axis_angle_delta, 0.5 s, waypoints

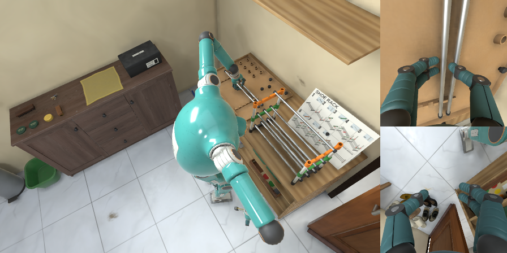R 124 -393 636, -1 2 -100, 34 94 2, 59, tips 0 -39 145, 12 37 146, -12 37 146. L 319 522 763, 29 10 -95, 90 32 31, 18, tips 0 18 146, 12 -17 147, -12 -17 146. Base. Camera -58 -638 2115, -4 55 -84, 98 -14 -14

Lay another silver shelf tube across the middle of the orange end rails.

right position: 0.0 0.0 0.0; rotation: 0.50 0.06 0.86 0.1; gripper: 6.0; thumb: 0.0 0.0 0.0; index: 0.0 0.0 0.0; middle: 0.0 0.0 0.0
left position: 0.4 0.4 -1.6; rotation: 0.97 0.11 0.19 0.1; gripper: 1.6; thumb: 0.0 -0.3 0.0; index: 0.0 0.2 0.0; middle: 0.0 0.2 0.0
base: 0.0 0.0 0.0
